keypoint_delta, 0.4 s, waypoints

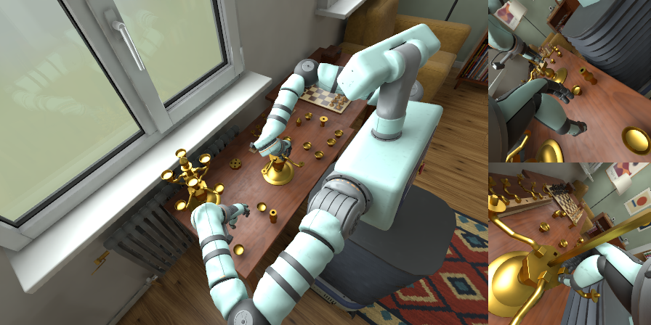R 83 772 618, 9 100 -2, 67 -5 74, 8, tips 13 28 104, 20 48 106, 6 48 105. L -104 787 350, 0 100 0, -65 0 -76, 48, tips 12 -9 104, 20 -70 105, 6 -69 105. Base. Camera 909, -9 79 61, 99 11 0

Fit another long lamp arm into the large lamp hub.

R500502500492501492508499509t500492500i500508500m500508500 L500500500502500504496500497i500500499m500500500 B500500500
